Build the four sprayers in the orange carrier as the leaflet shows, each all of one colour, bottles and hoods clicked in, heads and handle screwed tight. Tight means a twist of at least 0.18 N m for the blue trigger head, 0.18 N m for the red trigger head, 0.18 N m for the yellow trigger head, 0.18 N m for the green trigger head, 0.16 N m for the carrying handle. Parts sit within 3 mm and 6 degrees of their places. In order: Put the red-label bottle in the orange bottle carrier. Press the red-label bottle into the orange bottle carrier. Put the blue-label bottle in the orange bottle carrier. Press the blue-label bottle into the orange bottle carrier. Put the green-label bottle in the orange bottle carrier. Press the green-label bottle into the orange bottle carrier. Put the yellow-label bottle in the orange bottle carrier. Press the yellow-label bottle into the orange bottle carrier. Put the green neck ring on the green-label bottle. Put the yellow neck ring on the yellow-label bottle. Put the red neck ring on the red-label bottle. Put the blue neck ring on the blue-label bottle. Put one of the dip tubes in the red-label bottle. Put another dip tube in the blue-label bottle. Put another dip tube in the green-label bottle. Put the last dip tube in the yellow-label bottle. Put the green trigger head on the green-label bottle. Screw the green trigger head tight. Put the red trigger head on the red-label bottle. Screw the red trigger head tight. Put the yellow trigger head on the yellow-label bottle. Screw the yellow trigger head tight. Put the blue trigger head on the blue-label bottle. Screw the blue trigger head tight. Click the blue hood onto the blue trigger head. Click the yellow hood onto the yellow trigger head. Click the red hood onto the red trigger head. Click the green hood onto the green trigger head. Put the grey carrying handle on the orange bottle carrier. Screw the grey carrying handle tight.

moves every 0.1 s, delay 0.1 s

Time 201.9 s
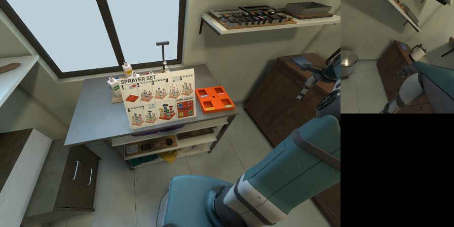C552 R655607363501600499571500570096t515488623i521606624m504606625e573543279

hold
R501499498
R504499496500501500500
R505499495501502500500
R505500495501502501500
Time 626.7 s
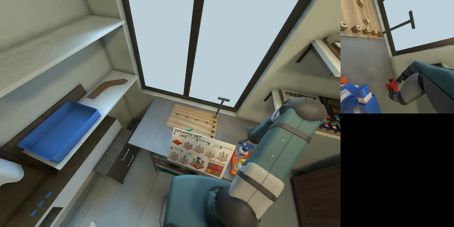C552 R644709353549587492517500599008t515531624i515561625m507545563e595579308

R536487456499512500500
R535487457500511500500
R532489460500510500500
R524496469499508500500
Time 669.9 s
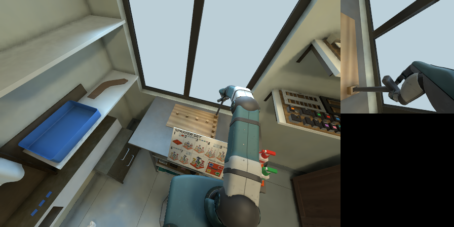C552 R608693436539592506483500599006t516531624i516561625m507543571e571601331

Rm500500497
Rm500500497
R500498499
R500489500m500500497
R500478500
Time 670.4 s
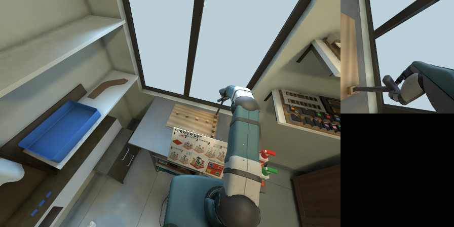C552 R608693435539592506483500599006t516531624i515561625m507544567e571600331

R500470500m500500497
R500469498
R500476494
R500485490500501500500m500501499
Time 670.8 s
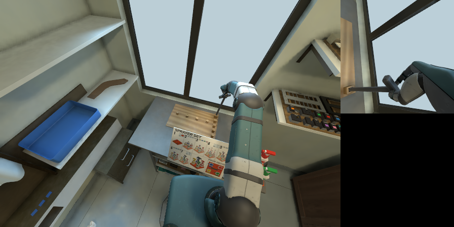C552 R608682435539592506483500599006t516531624i515561625m507544564e571593329

R501493486
R501496481500501500500
R501497470500502500500
R502496458500503500500
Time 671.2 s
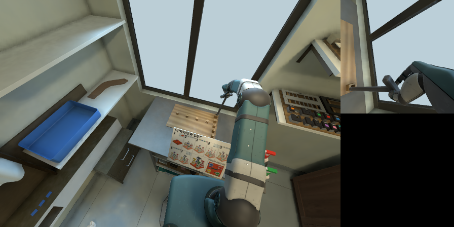C552 R608678429540592506484500599007t516532624i515561625m507545563e570585326

R502495449499503500500
R502496446499503500500
R503497445499504500500
R503497445499504500500
